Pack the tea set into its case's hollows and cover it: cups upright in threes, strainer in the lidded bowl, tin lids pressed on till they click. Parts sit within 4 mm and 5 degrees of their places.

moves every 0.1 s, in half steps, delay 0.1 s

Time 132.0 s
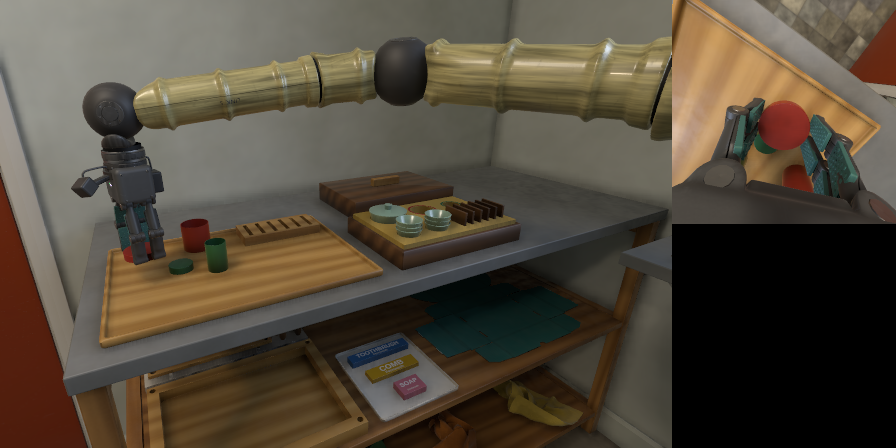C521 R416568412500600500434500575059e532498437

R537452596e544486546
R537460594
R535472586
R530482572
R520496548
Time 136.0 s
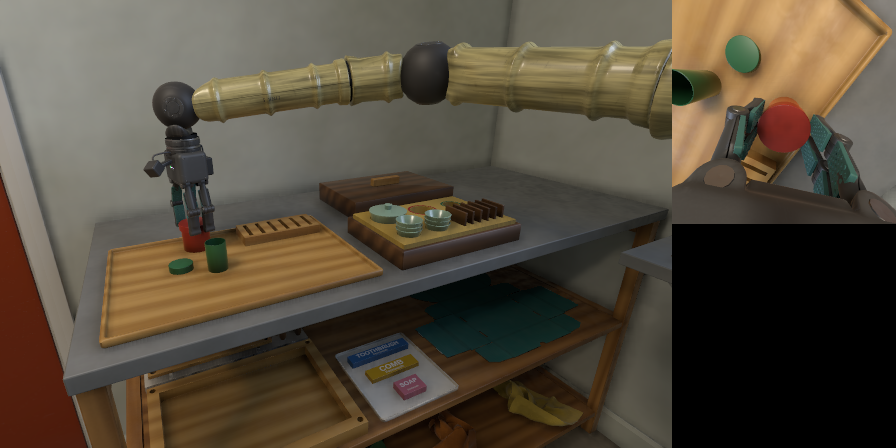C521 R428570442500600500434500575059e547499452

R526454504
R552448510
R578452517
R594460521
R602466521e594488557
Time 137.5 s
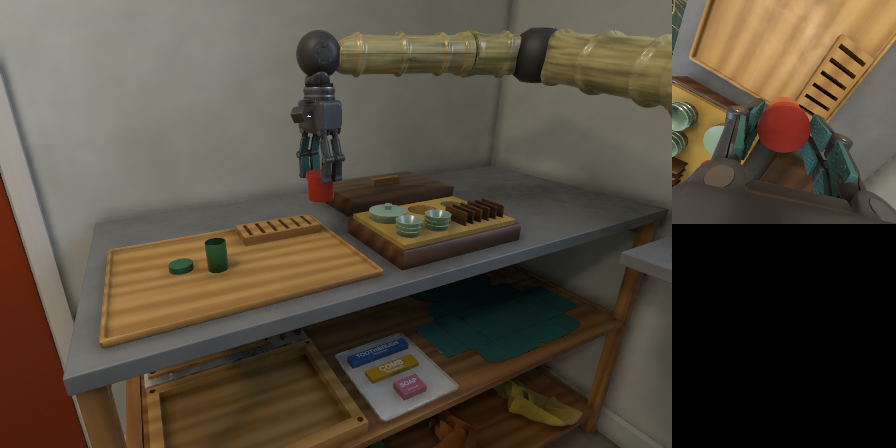C521 R497548458499600500434499575059e612490481

R608494523
R608496521
R608496523
R608502523
R608506521
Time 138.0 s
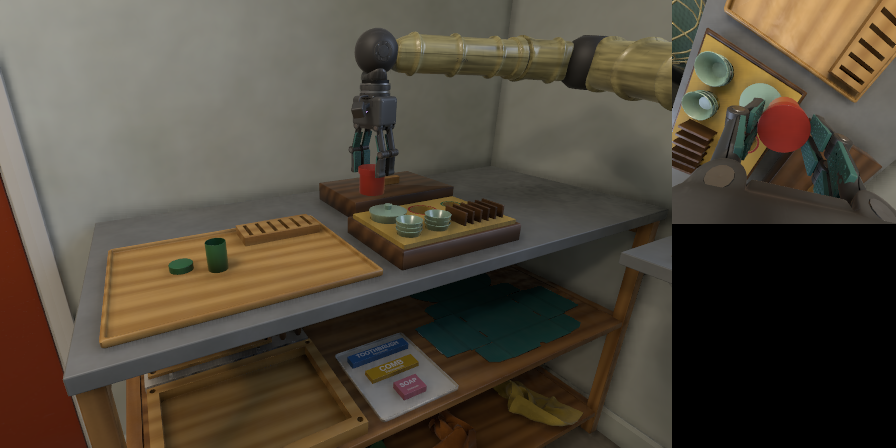C521 R525547464499600500434499575059e641494483

R606512521
R600518521
R582526517
R562532512
R534530506
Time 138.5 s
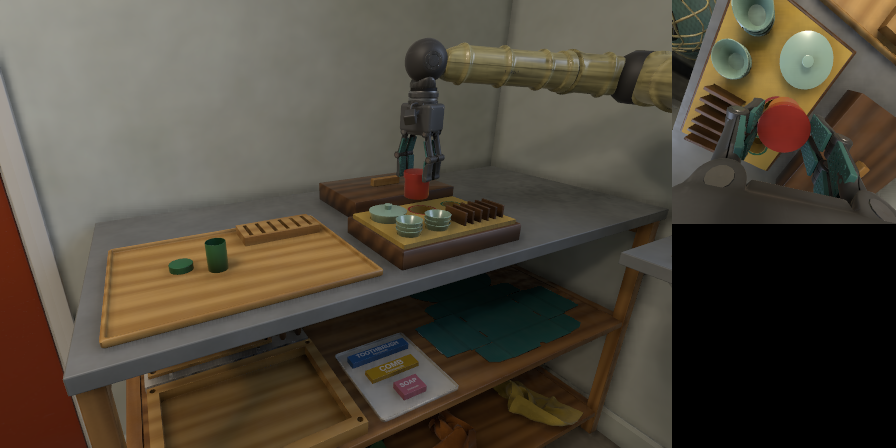C521 R550552469500600500434500575059e668502478

R516522502
R504512500
hold
hold
hold
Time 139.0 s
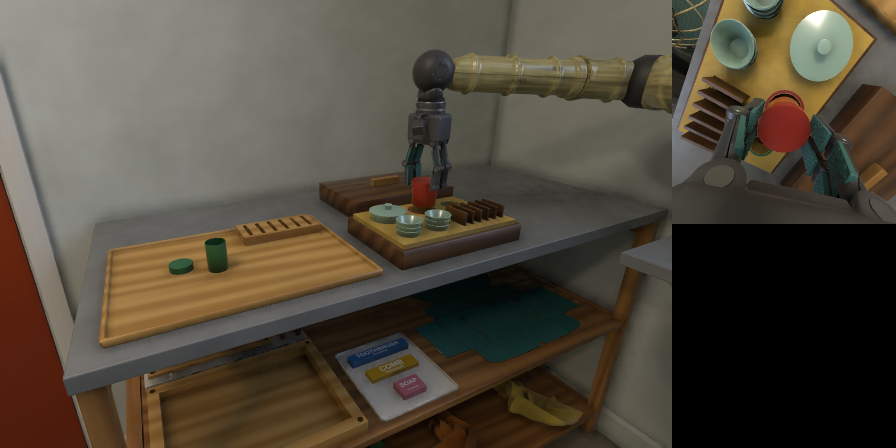C521 R554556470500600500434500575059e673504477

hold
hold
hold
R498508498
R496520498
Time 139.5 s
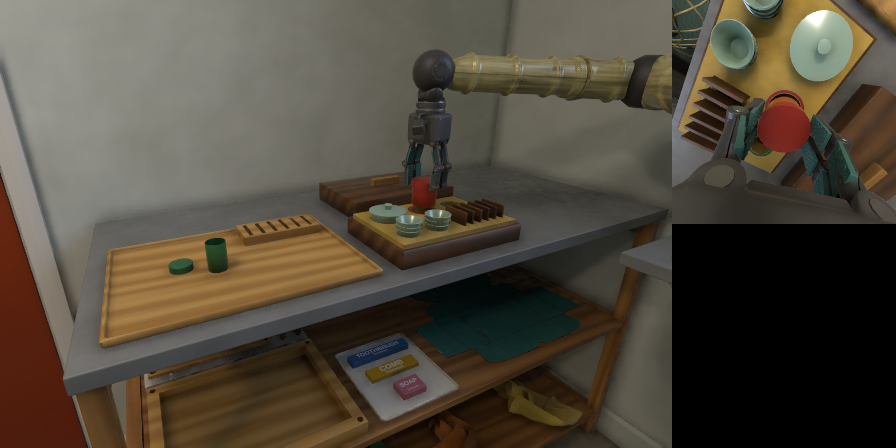C521 R554556470500600500434500575059e673504477

R498530498
R500532498
R500532498
R500526498
R500520498
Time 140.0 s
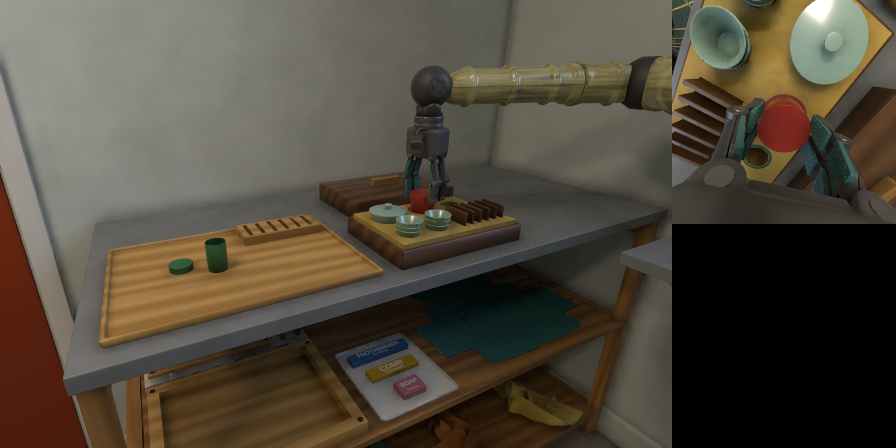C521 R553565470500600500434500575059e673505477

R500516498
R500512500
R500506500
R500502498
R500502498500500500511
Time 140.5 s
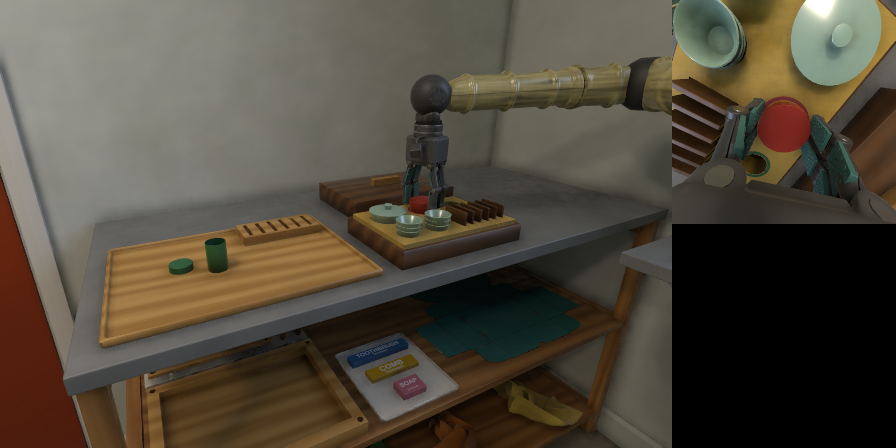C521 R553568470500600500434500575059e673505477

hold
hold
hold
hold
hold
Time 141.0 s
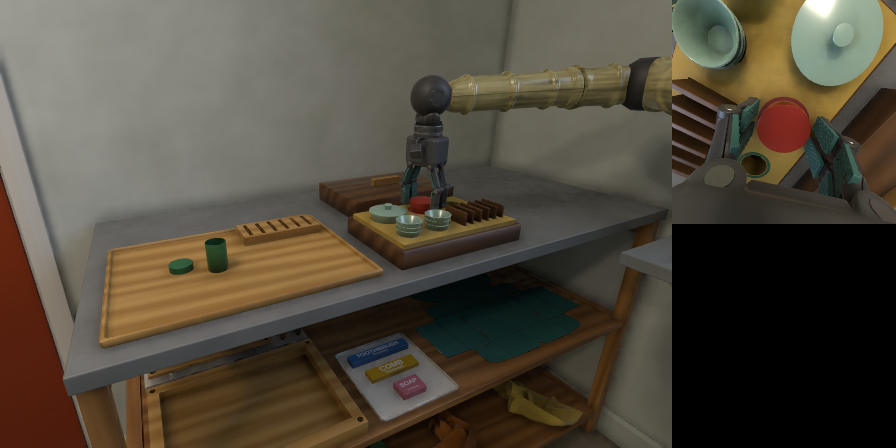C521 R553568470500600500434500575070e673505477

R500480498
R500464498
R498452498
R490450496
R466456486
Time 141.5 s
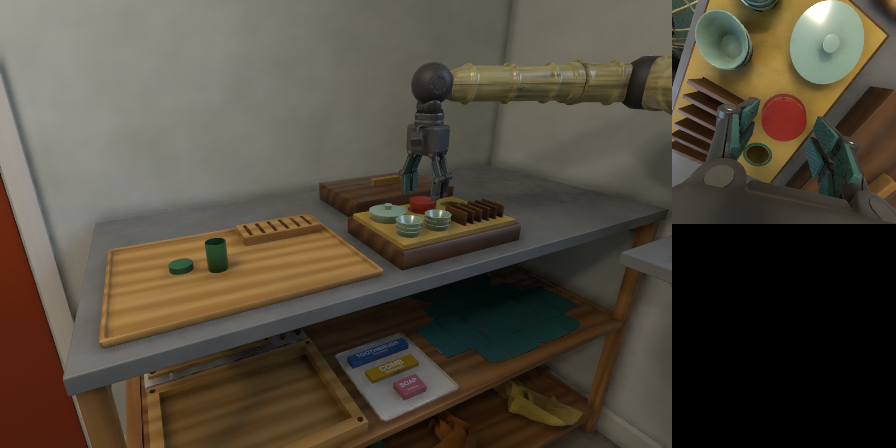C521 R553561470500600500434500575070e673505477

R436468472500500498483
R412478461e404474525
R400484457e394478523
R396490455
R394492455
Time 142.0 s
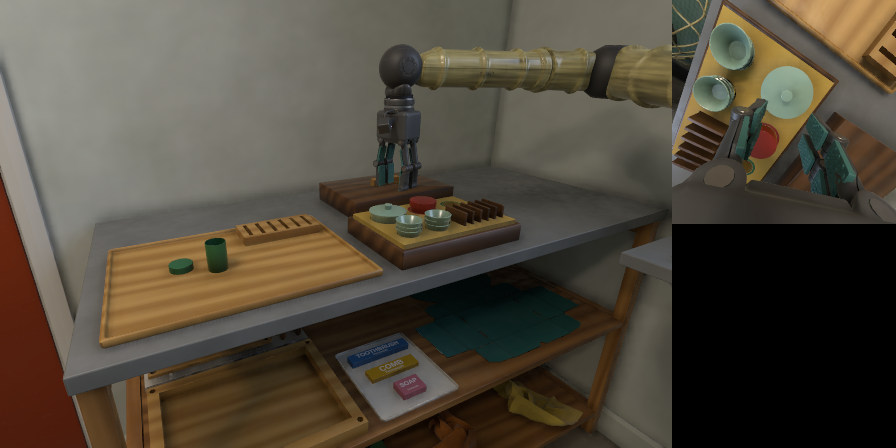C521 R533554462501600500434501575053e654499482

R394496455
R394498453
R394500453
R396500455
R396502455
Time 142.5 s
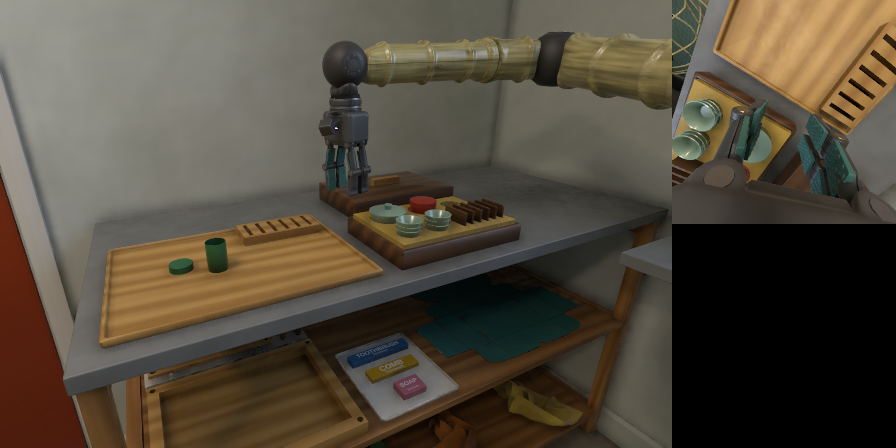C521 R505553450501600500434501575053e622492483

R396502455e392492481
R396504455e394498477
R396506457e398496473
R394506457e396496467
R394506455e398502463
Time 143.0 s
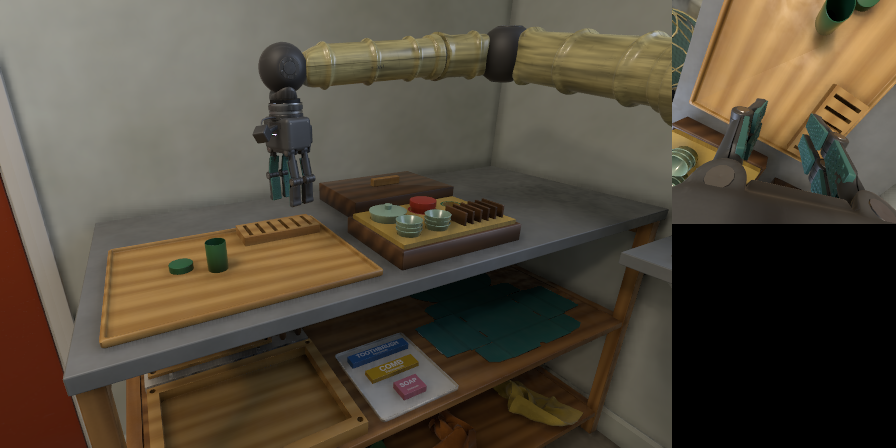C521 R477554438502600500434501575053e592490477

R396508455e398500457
R396512457e402502453
R396512457e404506449
R396514457
R400520459
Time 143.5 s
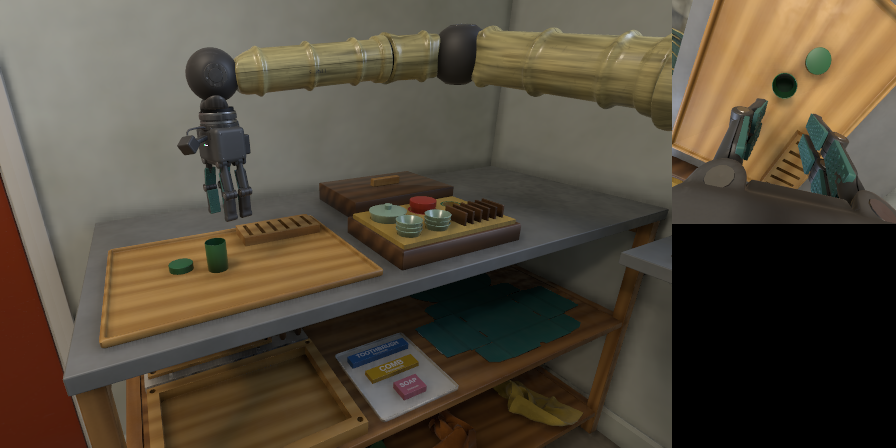C521 R449557426502600500434501575053e564490464

R406524463
R424526469
R446532480
R472544492
R492552500
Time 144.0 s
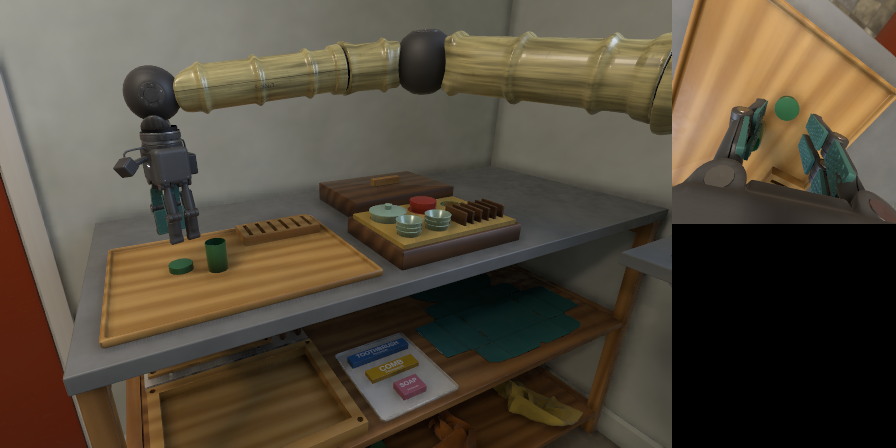C521 R429565417502600500434501575053e544494449

R502546502
R502530502
R500512500
hold
hold
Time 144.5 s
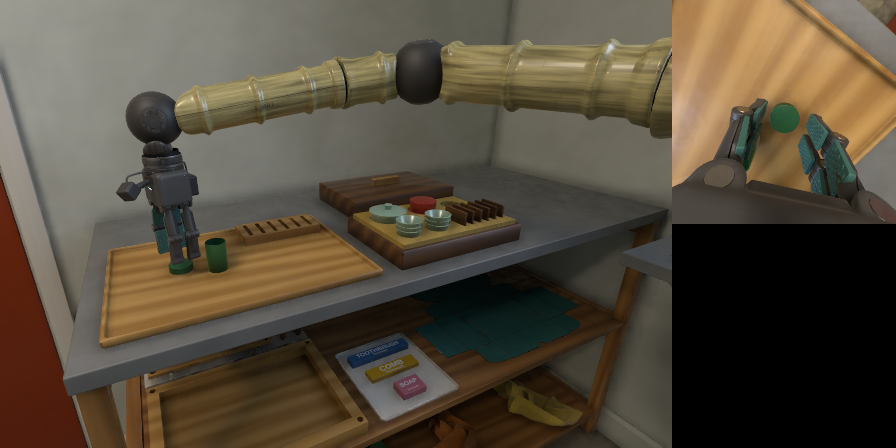C521 R428573417501600500434500575053e542498448

hold
hold
R500506500
R500514500
R500522500
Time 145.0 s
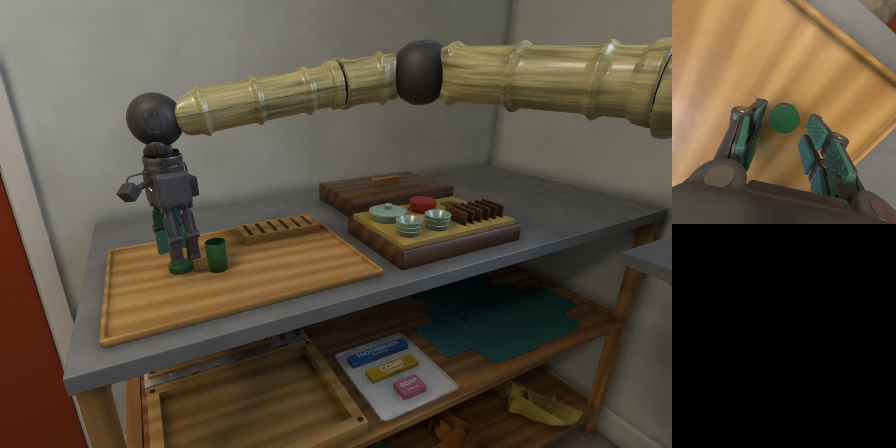C521 R428574417501600500434500575053e543499448

R500524500
R500520500
R500514500
R500510498
R500506498
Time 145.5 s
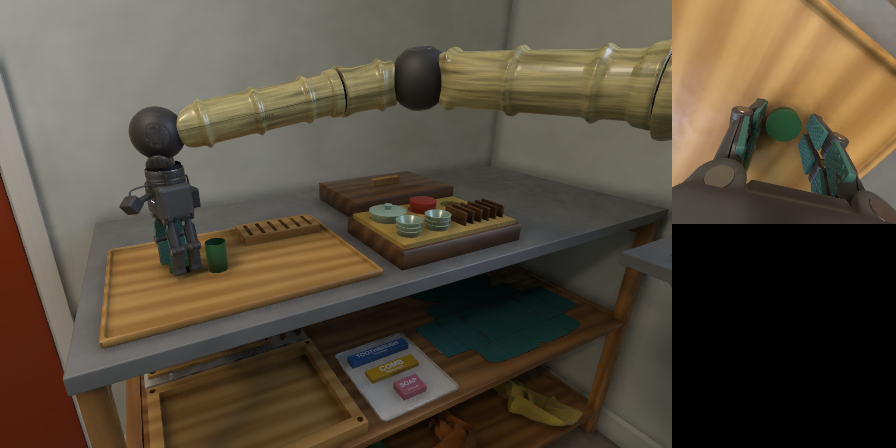C521 R428579417501600500434501575053e542501448

hold
R500498500500500502478
hold
hold
hold
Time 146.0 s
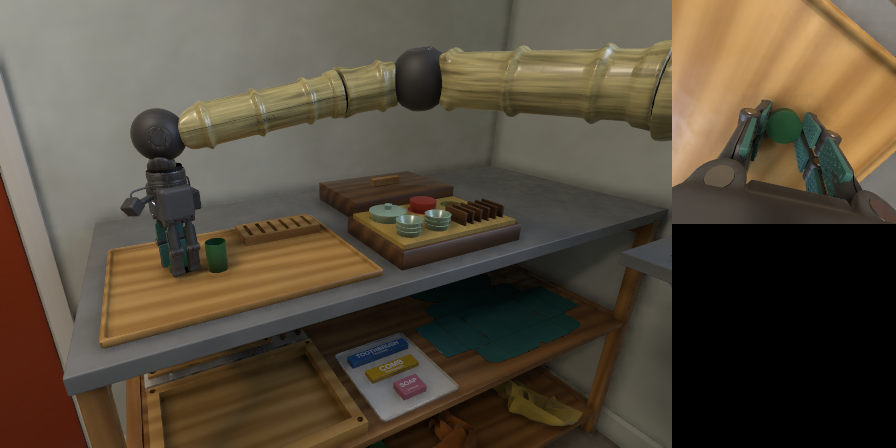C521 R428580417500600500434500575042e542502448

R500498500
R500484500
R500462500e502490502
R502432498
R510410498500502498500
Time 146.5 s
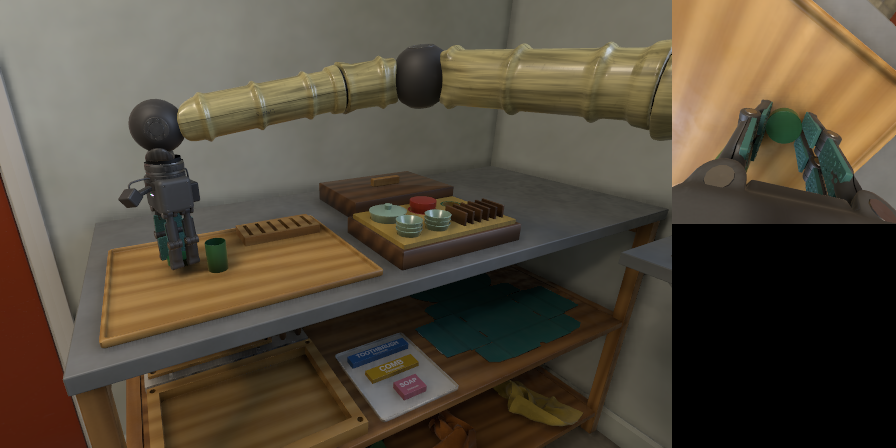C521 R428575417500600500434500575042e543500448

R532406498500504498500
R556422498500508500500
R570452502500510500500
R570480502500510498500
R550502500
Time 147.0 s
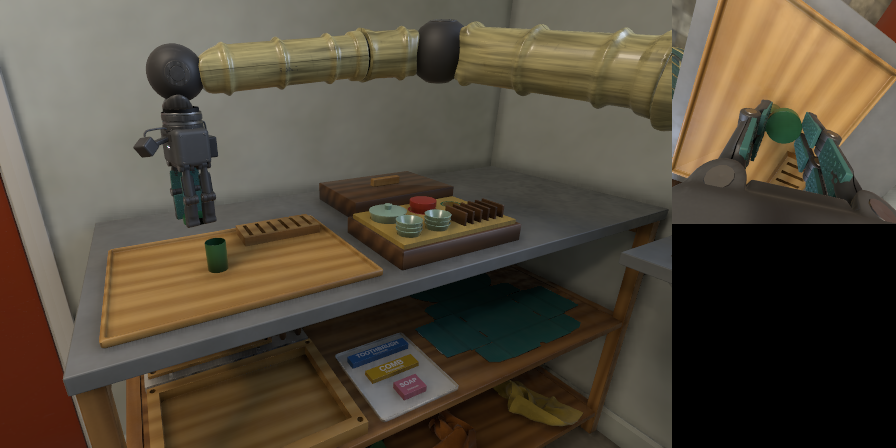C521 R441556417499600501438499579042e552489455

R528510498498504498500
R510510498
R504504500
hold
hold
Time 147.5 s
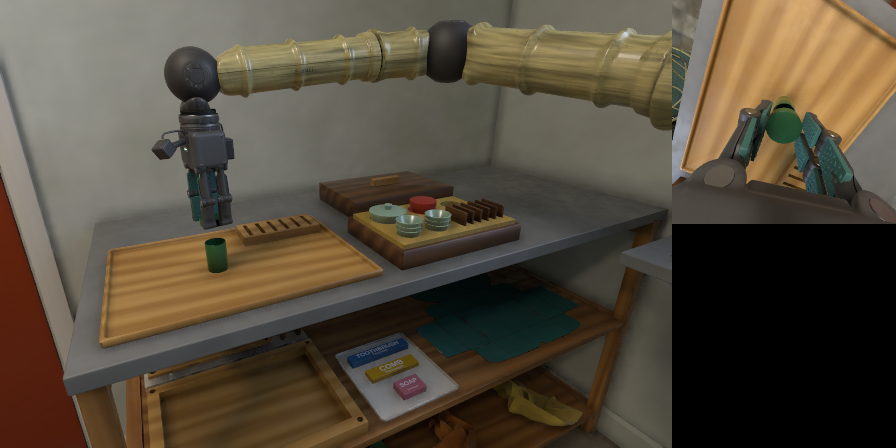C521 R446557418500600500441500580041e558489459

R500500498
hold
hold
hold
R500508498
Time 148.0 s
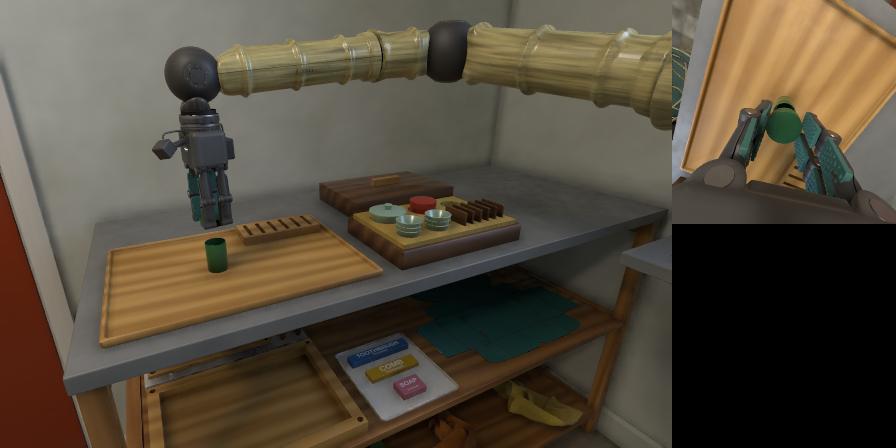C521 R446557417500600500441500580042e558489459

R500518498
R498528500
R498532500e494524500
R500532498e500518502
R500526498e498510500
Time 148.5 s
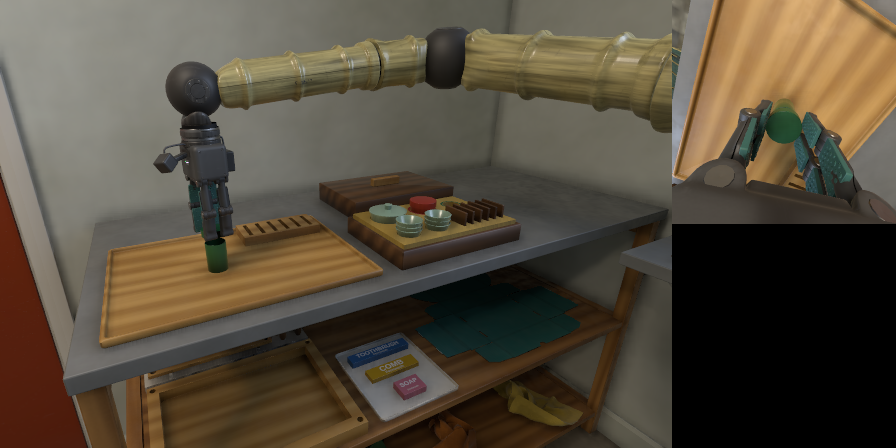C521 R446563417501600500440501580042e557492459

R500518500e498508500
R500516500e498510500
R500512500e498508500
R500512500
R500508500
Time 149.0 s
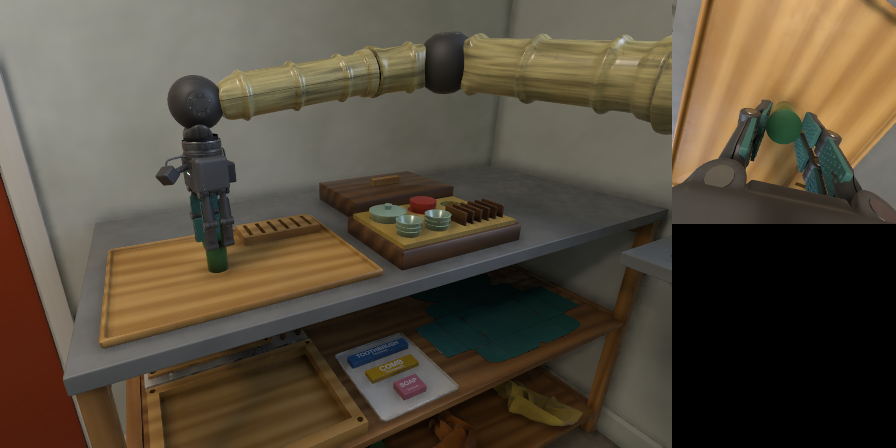C521 R446568417500600500440500580041e557494459

R502506498
R500512498
R500516500
R500518500
R500522500
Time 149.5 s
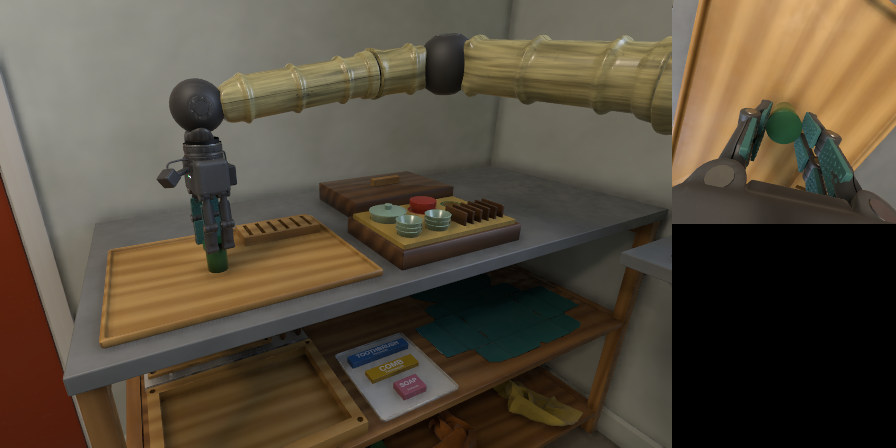C521 R446569417500600500441500580041e557495459

hold
hold
hold
R500510500
R500498500
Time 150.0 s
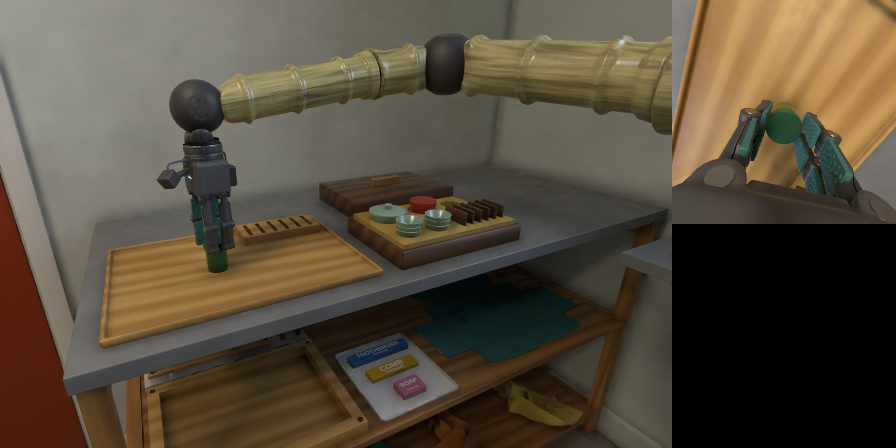C521 R446569417500600500440500580041e557495459

R500484500
R506470502
R526454510
R552452522
R576456537
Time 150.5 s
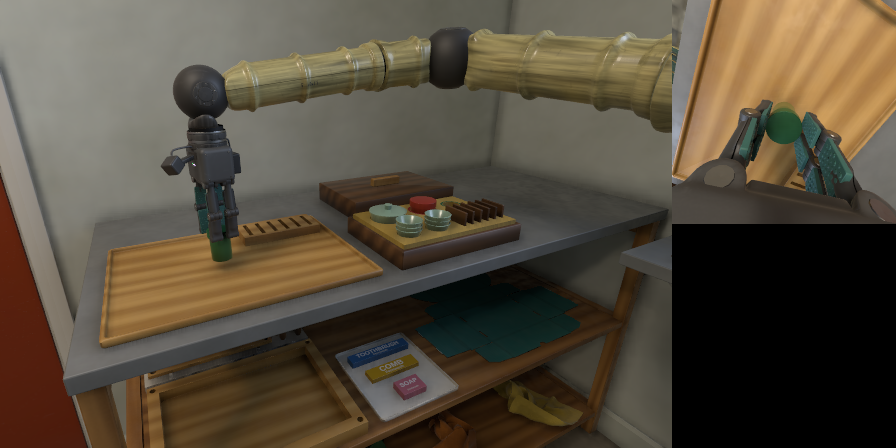C521 R449562419500600500440500580041e559492461

R590462545e588488547
R596468547e596494547
R598472545500500498500e598496543
R600476545
R600480547
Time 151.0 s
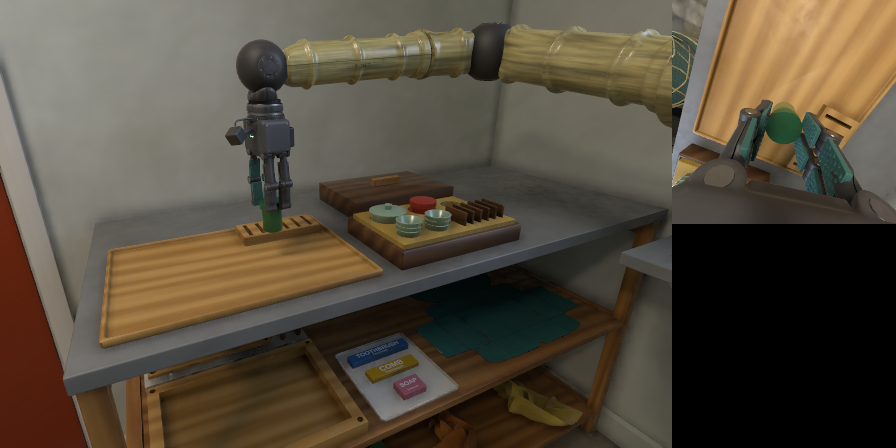C521 R474553431499600500440500580041e583489473

R600482549
R600484547
R600484547
R600486547
R600488547e608520513
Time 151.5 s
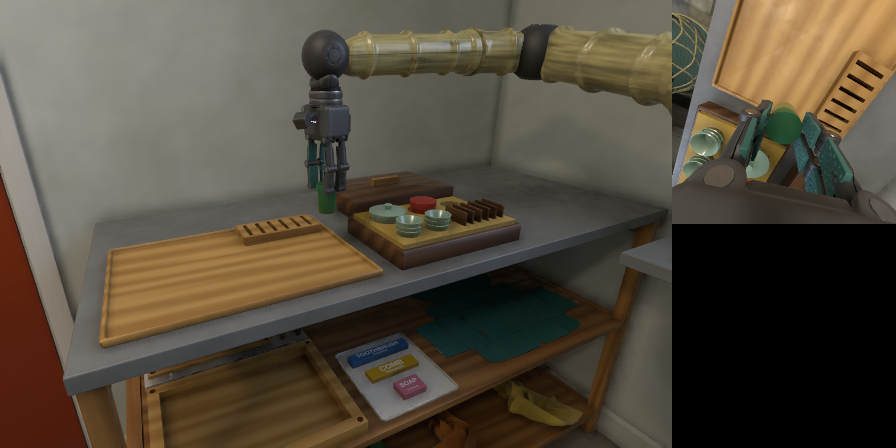C521 R500549444499600500441500580041e611489481

R600488549
R602492549
R602492549
R600492547
R600494547
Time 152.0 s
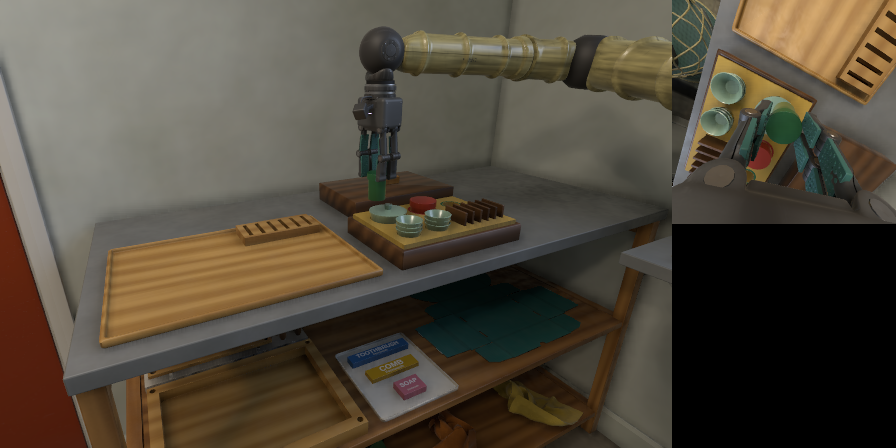C521 R527547457500600500440500580041e641494483

R602496549
R602498549
R600500549
R600506547
R598510545
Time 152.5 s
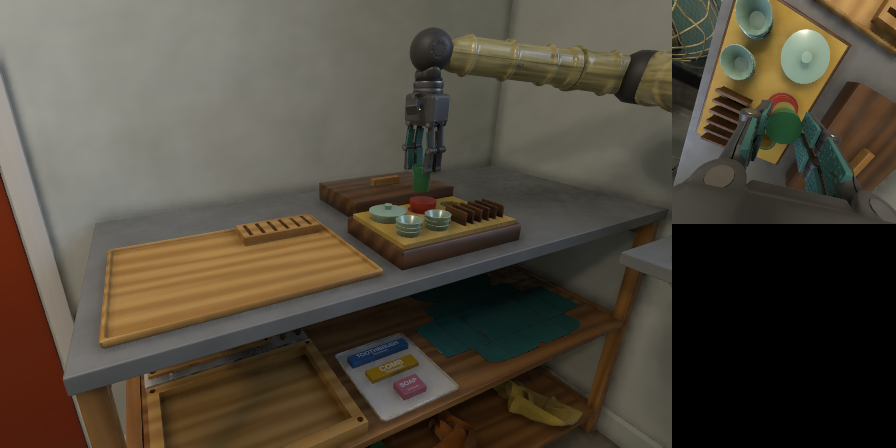C521 R554546470500600500440500580041e670502478

R592516543
R572524534
R550532524
R524530512
R506524502
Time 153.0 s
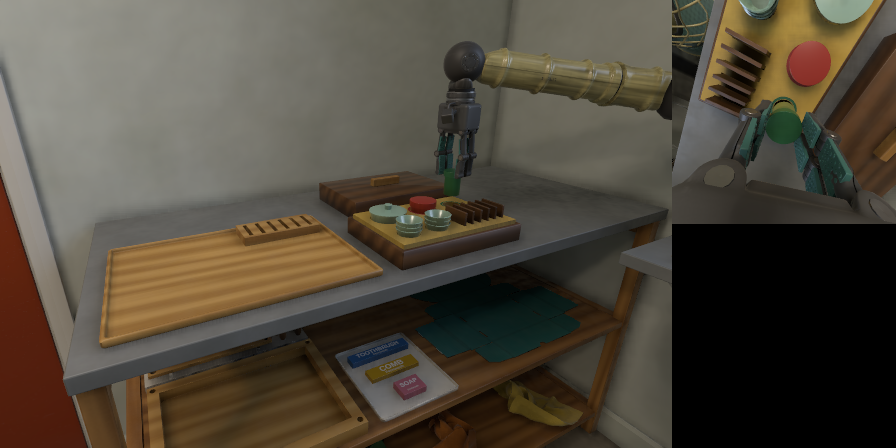C521 R573553480500600499441501580041e690511470

hold
R498502496
hold
hold
hold
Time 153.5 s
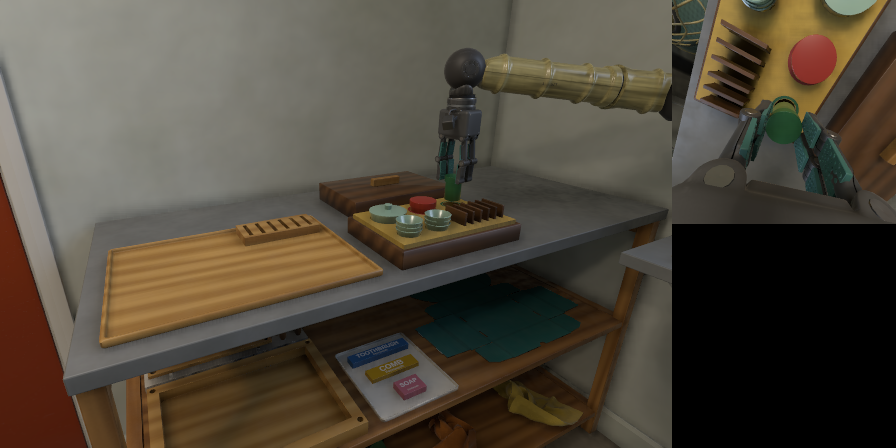C521 R573555480500600500440500580041e691511469

hold
hold
hold
hold
hold
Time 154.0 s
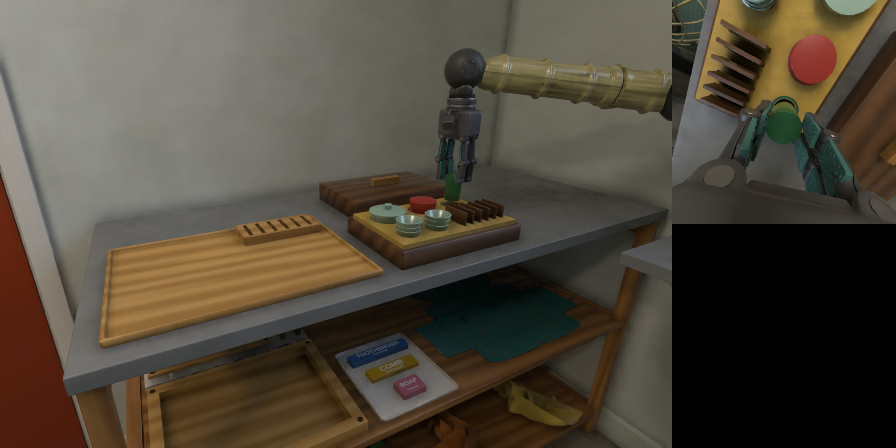C521 R573555480500600500440500580041e692511469

R500508498
R500518500
R498528500
R498534500
R500532500
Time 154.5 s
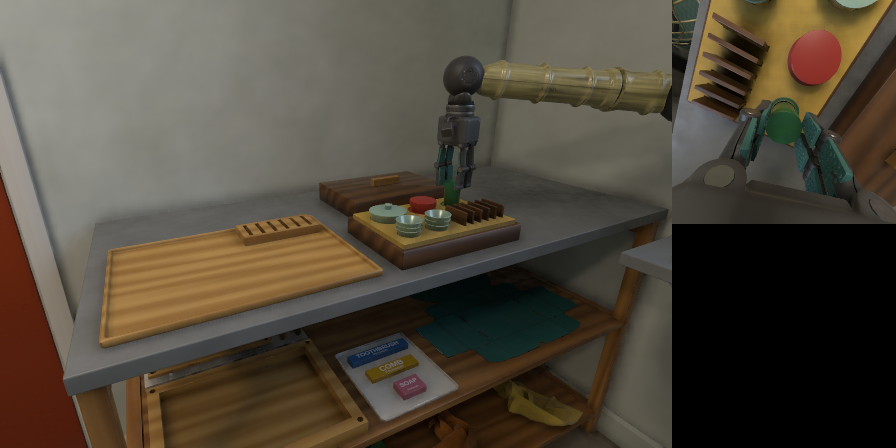C521 R573560480500600500440501580041e692511469

R500528498
R500520498
R500516498
R500510498
R500506498
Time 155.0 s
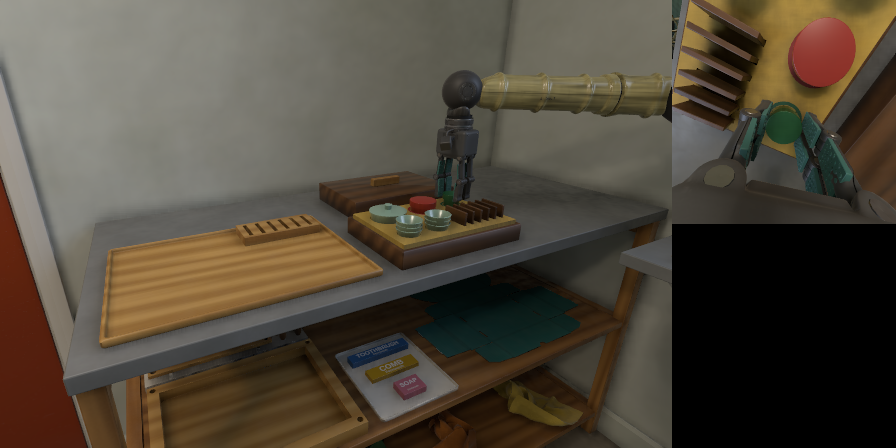C521 R573566480500600500440501580041e692512469

hold
R500500498502500500510
hold
R498500500500500500500
hold
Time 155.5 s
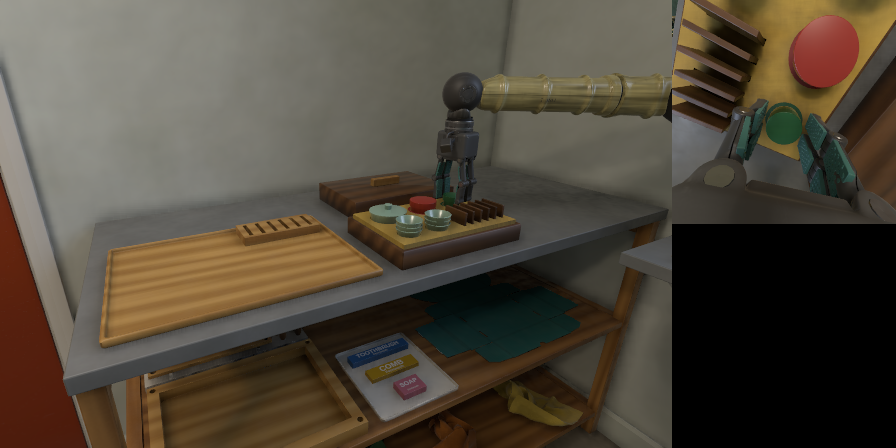C521 R573567480500600500441500580051e692512468

R500496498
R500482498e502494500
R500464498e496492502
R498450500
R492444508
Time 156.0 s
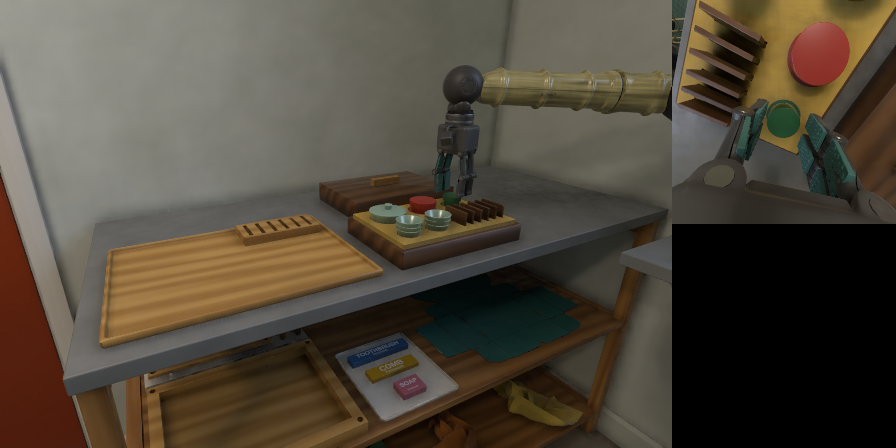C521 R573562480500600500440500580051e692511469

R474450532500504500500
R454466558500508500486
R437484576500510498500
R431496586500510500500
R429504588502510500500
